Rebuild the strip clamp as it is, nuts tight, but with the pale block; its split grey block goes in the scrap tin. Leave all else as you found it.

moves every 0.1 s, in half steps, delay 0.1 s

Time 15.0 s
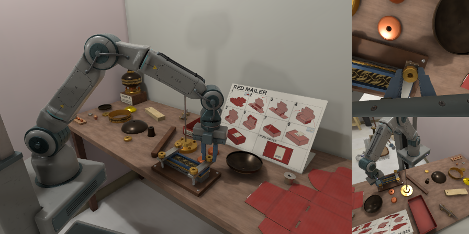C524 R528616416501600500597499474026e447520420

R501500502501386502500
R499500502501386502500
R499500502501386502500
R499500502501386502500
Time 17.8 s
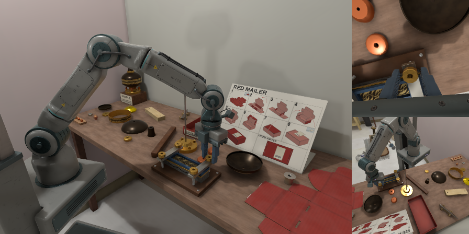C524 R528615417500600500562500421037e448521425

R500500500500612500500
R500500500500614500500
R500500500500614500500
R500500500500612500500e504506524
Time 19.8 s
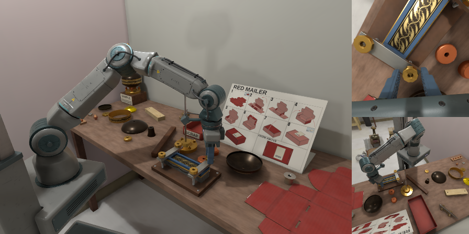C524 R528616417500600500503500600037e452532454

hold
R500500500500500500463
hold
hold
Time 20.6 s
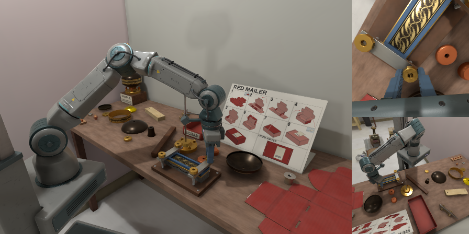C524 R528616417500600500499500600026e452532454

R500500500502388501500
R500500500502388501500
R500500500502388501500
R500500500502388501500
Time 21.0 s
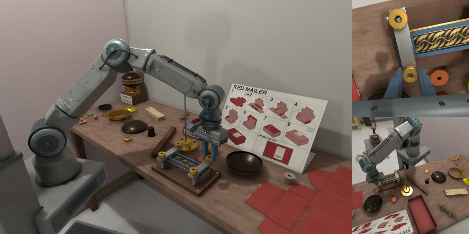C524 R528615417500600500426501567026e451528448

R500500500501386502500
R500500500501386502500
R500500500501386502500
R500500500501388502500
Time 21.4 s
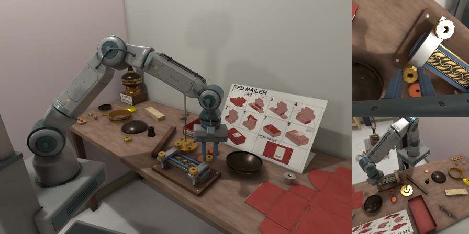C524 R528615417501600500400501495026e450525442

R500500500501388502500
R500500500501388502500
R500500500501386502500
R502500501501386502500
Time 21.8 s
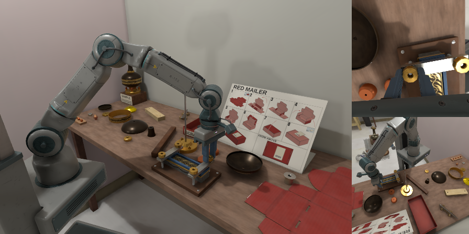C524 R528615417501600500433501426026e448522435

R502500501501386502500
R502500501501388502500
R502500501499388502500
R502500501499388502500
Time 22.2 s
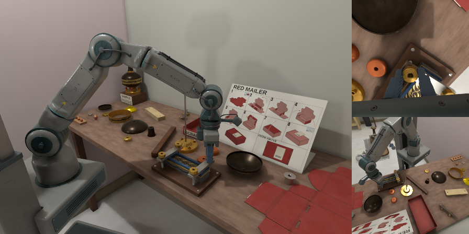C524 R528615417501600500495500400026e448521429

R502500501499386502500
R502500501499386502500
R502500501501386502500
R501500502501388502500
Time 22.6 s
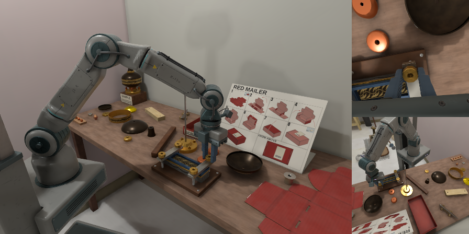C524 R528615416501600500574499433026e448520423

R501500502501388502500
R501500502501386502500
R501500502501386502500
R501500502501386502500
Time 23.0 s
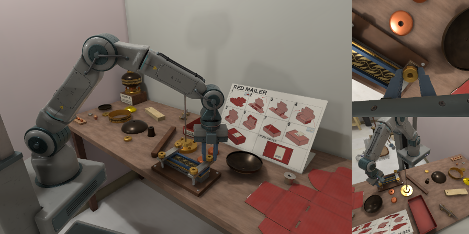C524 R528615416501600500600499495026e447520418

R501500502501388502500
R499500502501388502500
R499500502501388502500
R499500502501390502500
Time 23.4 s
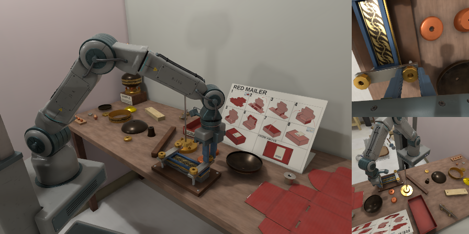C524 R528615416501600500567500574026e447521412

R499500502501396502500
R499500502501416502500
R499500502499450502500
R499500502499478502511
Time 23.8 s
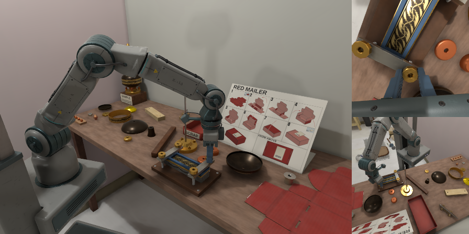C524 R528615417501600500508500600026e447522407

hold
hold
hold
R498500499500524500500
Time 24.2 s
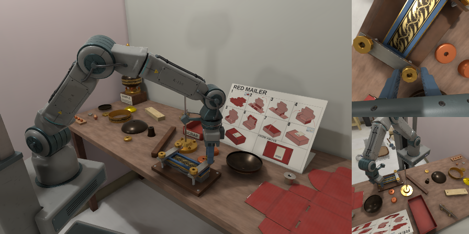C524 R528615417500600500503500600037e448522406

R500500500500564500500
R500500500500598500500
R500500500500612500500
R498500499498614499500
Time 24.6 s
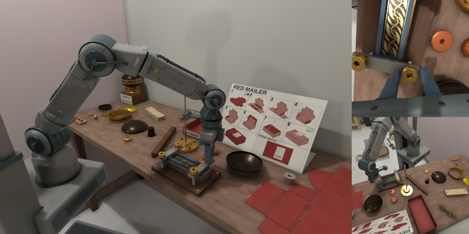C524 R528615417500600500548500587037e448521409

R500500500498612499500
R500500500498612499500
R500498500500614500500e502500521
R500498500500614500500
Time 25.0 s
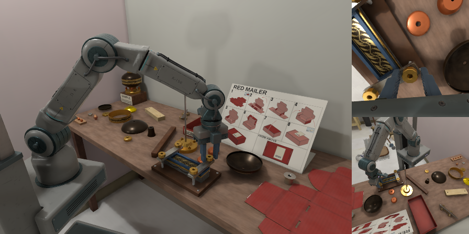C524 R528615417500600500596500527037e448520415

R500500500500612500500
R500500500498612499500
R500500500498612501500
R500500500499614502500
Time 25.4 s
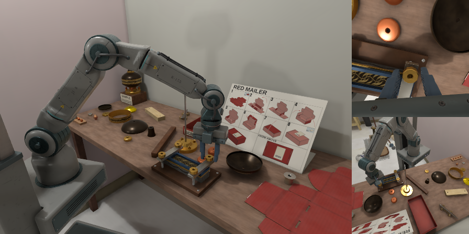C524 R528615417500600500587500451037e448520420

R500500500500614500500
R498500499498612499500
R498500499498612499500
R500500500498612499500
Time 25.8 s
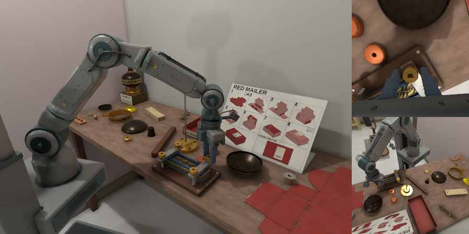C524 R528615417500600500527500404037e448521426

R500500500500614500500
R499500502500612500500
R500500500500612500500
R500500500498612499500
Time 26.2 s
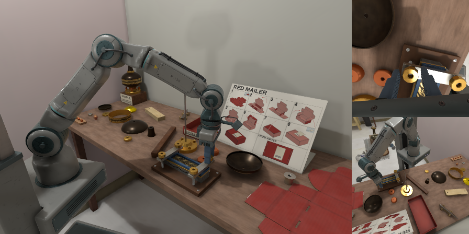C524 R528615417500600500460500408037e449522432

R500500500498614499500
R500500500498614499500
R500500500500612500500
R500500500500612500500
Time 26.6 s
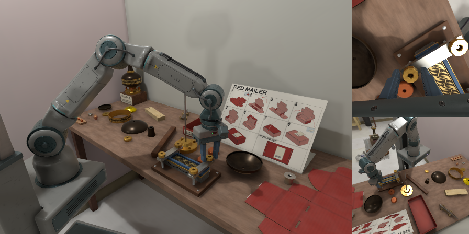C524 R528615417500600500404500473037e449524439

R500500500500612500500
R500500500498614499500
R500500500498614499500
R499500502498612499500
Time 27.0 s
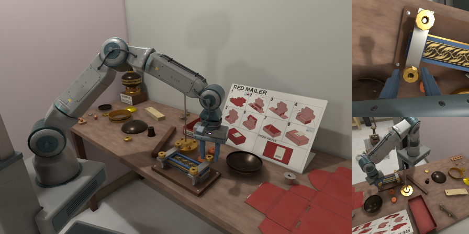C524 R528615417500600500413500549037e450526445

R500500500500612500500
R498500499500612500500
R500500500500614500500
R500500500498590501500
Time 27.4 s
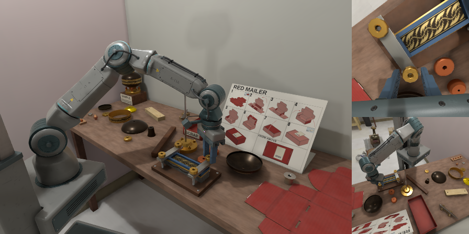C524 R528615417500600500473500596037e451530451

R500500500498548501500
hold
hold
hold
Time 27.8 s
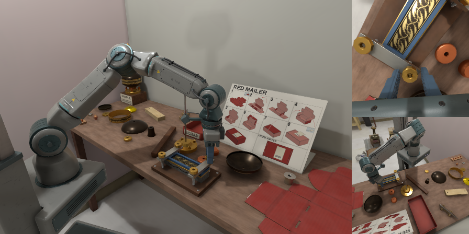C524 R528615417500600500504501600037e452533455

R500500500500500500463
hold
hold
hold
R500500500501492498500
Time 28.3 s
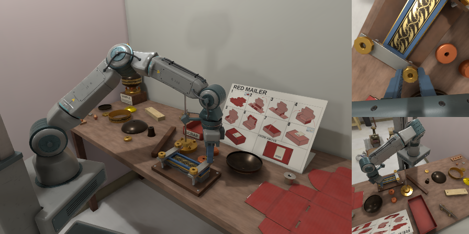C524 R528615417500600499504501600026e452533454

R500500500502454501500
R500500500502412501500
R500500500502388501500
R500500500502382501500
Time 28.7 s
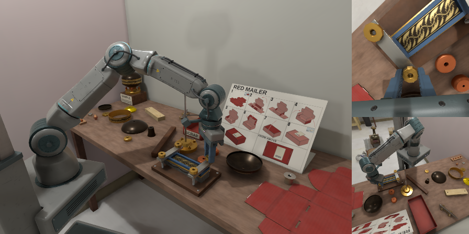C524 R528615417500600499465501594026e452531452

R500500500504382501500
R500500500504382501500
R500500500504382501500
R499500502503382503500
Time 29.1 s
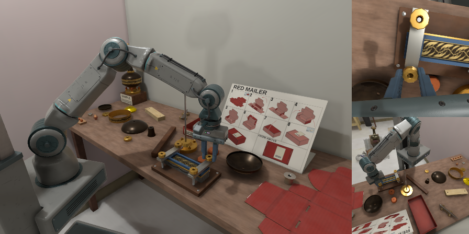C524 R528615417501600499412501547026e450526446

R499500502503382503500
R500500500503382503500
R500500500501382502500
R500500500501382502500
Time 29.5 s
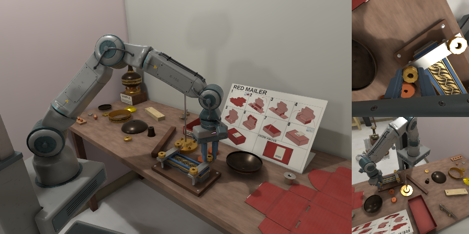C524 R528615417501600500409501458026e449523439

R500500500501382502500
R500500500501382502500
R500498500501382502500
R500498500501384502500
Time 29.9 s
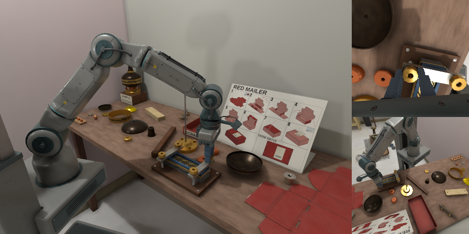C524 R528615417501600500468500405026e448521432

R500498500499384502500
R502496501499382502500
R502496501501382502500
R502494501501382502500
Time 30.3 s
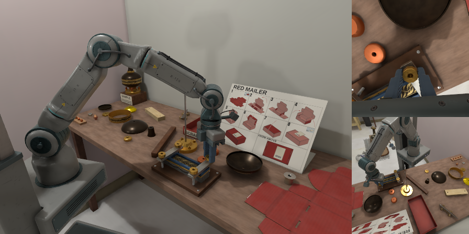C524 R528615417500600500547500412026e448521426

R502494501501382502500
R501494502502382501500
R501492502502382501500
R501492502501390502500
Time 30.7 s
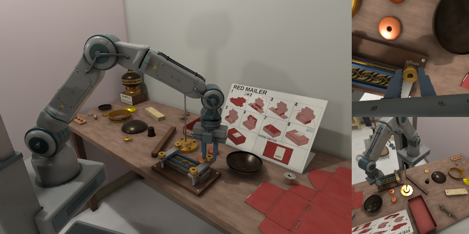C524 R528615417500600499597499474026e447520420

R501492502501428502500
R499492502501470502500
hold
hold
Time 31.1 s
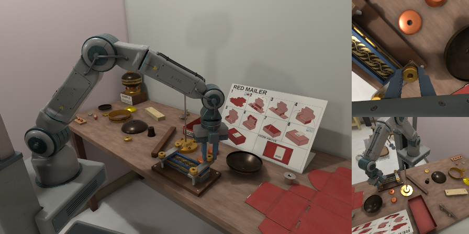C524 R528615417500600499599500516026e447520417

R499496502
R499498502502494501500
R499500502502462501500
R501500502502426501500
R501500502502406501500
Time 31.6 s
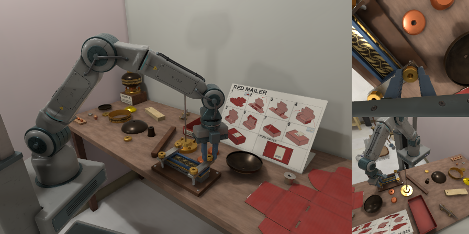C524 R528615417500600500595500533026e447520416

R499500502502402501500
R499500502502400501500
R499500502501400502500
R499500502501406502500
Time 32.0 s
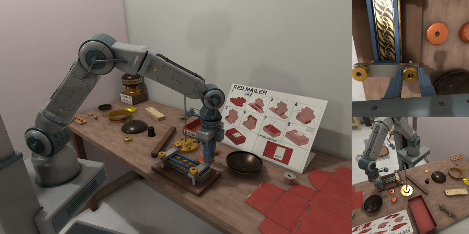C524 R528615417501600500553500585026e447521411

R499500502501418502500
R499500502501442502500
R499500502501468502511
hold
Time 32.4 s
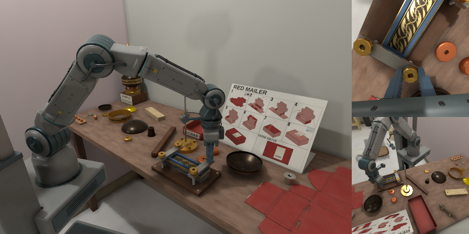C524 R528615417501600500505500600028e447522407

R500500500
R500500500500500500500
R500500500500506500500
R498500499500542500500
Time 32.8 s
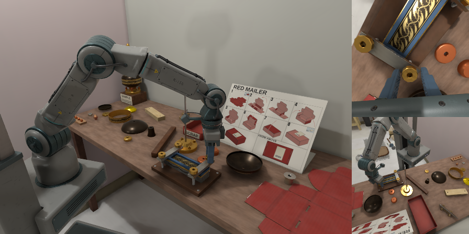C524 R528615417500600500503500600037e447522406

R498500499500582500500
R500500500498604499500
R500500500498608499500
R500500500500608500500e502496521
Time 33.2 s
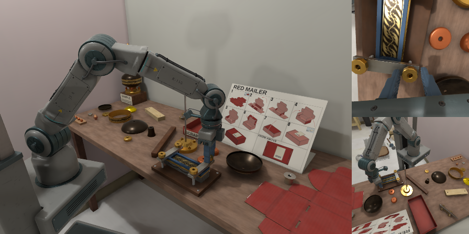C524 R528615417500600500555500584037e447521410

R498500499500608500500
R500500500500608500500
R499500502498608499500
R500500500498608499500
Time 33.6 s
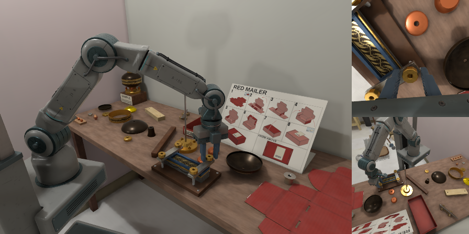C524 R528615417500600500597500524037e447520415

R500500500500608500500
R500500500500608500500
R500500500499608502500
R498500499498608501500
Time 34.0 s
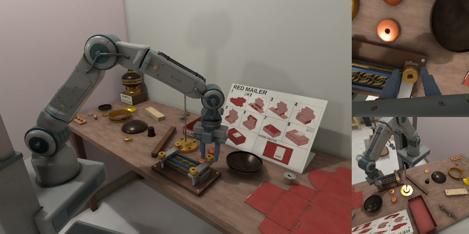C524 R528615417500600500587500451037e448520420

R500500500498608499500
R500498500498608499500
R500498500500608500500
R500500500500608500500
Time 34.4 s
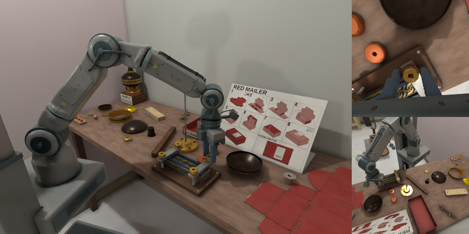C524 R528615417500600500530500405037e448521426

R500500500500608500500
R500500500498608499500
R500502500498602499500
R498500501500568500500
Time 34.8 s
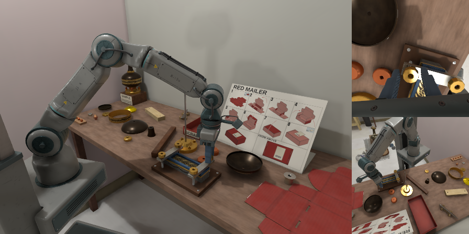C524 R528615417500600500457500410037e449522432

R498500499
hold
hold
hold
R500498500500500500463
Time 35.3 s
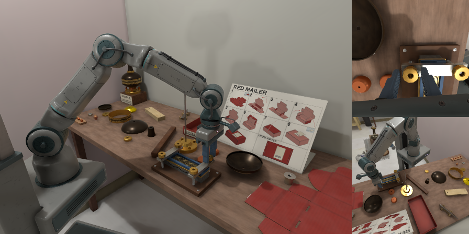C524 R528615417500600500439500421037e449522434

hold
hold
hold
R502498501500484500500
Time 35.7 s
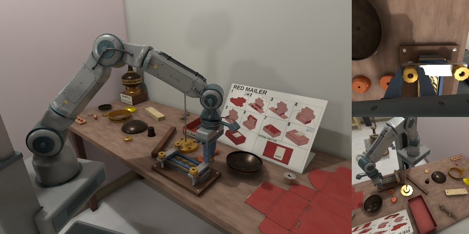C524 R528615417500600500439500421026e449522434

R502494501500454500500
R502492501500446500500
R502492501500466500500
hold
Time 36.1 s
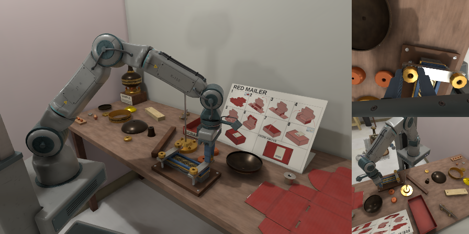C524 R528615417500600500459500409026e448522433

hold
R502492501500454500500
R502492501500408500500
R502492501502382501500
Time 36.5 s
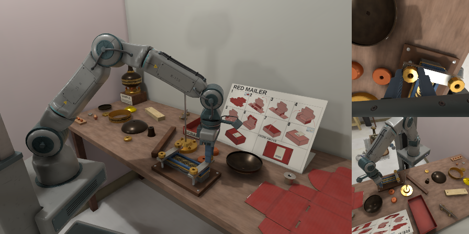C524 R528615417500600500464500407026e448521432

R502492501502378501500
R502492501502378501500
R501492502502380501500
R501492502502380501500
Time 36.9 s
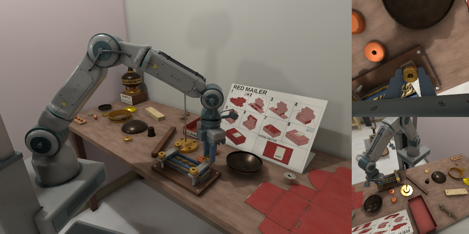C524 R528615417500600499551499414026e448520426

R501492502502386501500
R501492502502424501500
R500498500502468501500
hold
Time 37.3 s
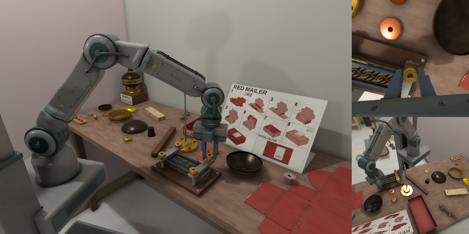C524 R528614417501600500595499469026e447520420

hold
hold
R506482493500524500500
R515466485500552500500
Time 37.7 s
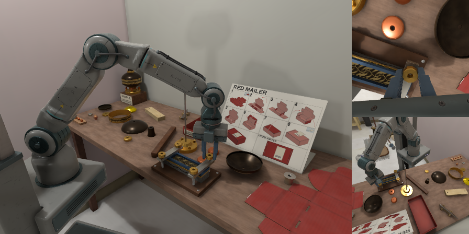C524 R528614417500600500596500471026e447520420

R529466471499584502500
R543482460499606502500
R552494450498616499500
R552500448498618499500
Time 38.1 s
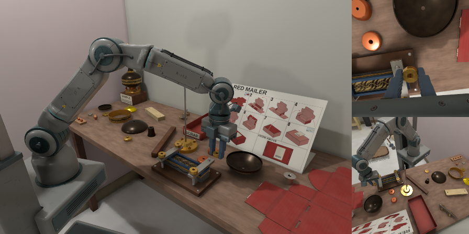C524 R535608410499600500561501421026e450523421

R552504448498618499500
R552510448498620499500
R549520452498620499500
R544532456498618499500
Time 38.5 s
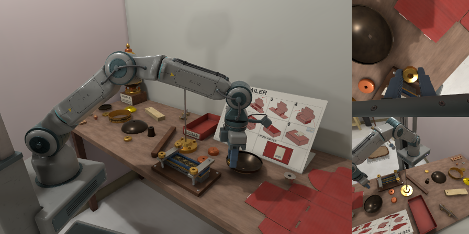C524 R544609401500600500494500400026e460534421

R532550468500614500500
R521562479499606498500
R509574490499568498500
R503578497500528500500
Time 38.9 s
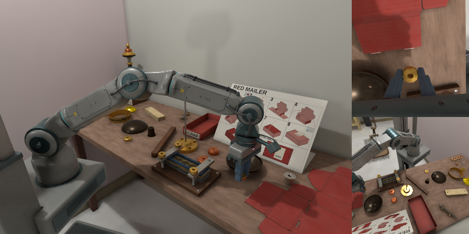C524 R551620394500600500420500440026e468546420

R500566500500504500500
R500542500
R498520501
R499508502500500500513
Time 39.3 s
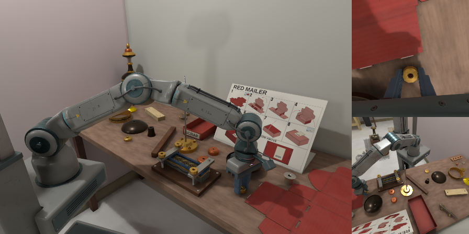C524 R552631394500600500417500444026e471551421

hold
R500502500
hold
hold
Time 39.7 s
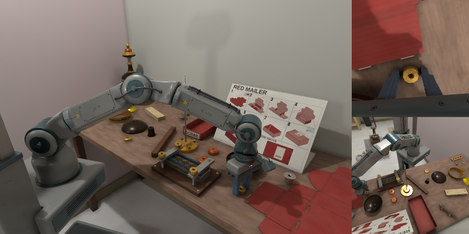C524 R551632394500600500417500444039e471551421

hold
R500480500
R500456500500502500500
R500430500500510500500
R498420501500522500503
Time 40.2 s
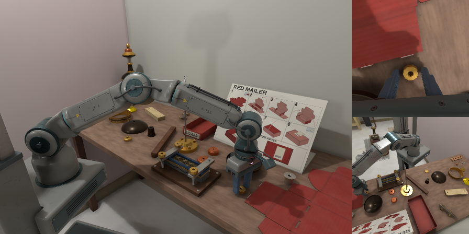C524 R551629394500600500417500444039e470550421

R484420504500554500500
R469428506498586499500
R450446509498606499500
R437464509500608500500
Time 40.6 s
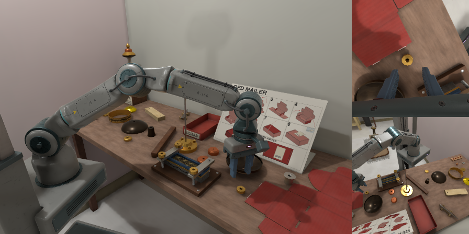C524 R550615395500600500406500467042e466542423

R426480510500608500500
R424488512500608500500
R423496514499608502500
R421498513499608502500
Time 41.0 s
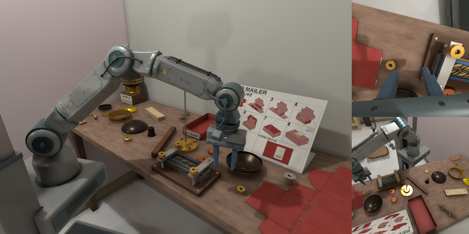C524 R535608397500600500413500549042e457530433

R421500513498608501500
R423504514498608501500
R437518511500600500500
R452534507500586500500
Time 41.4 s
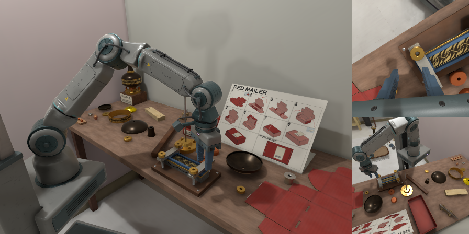C524 R519608399500600500470500595042e448523443

R474538503499552502500
R489532501499520502500
R500518500
R500506500500500500500
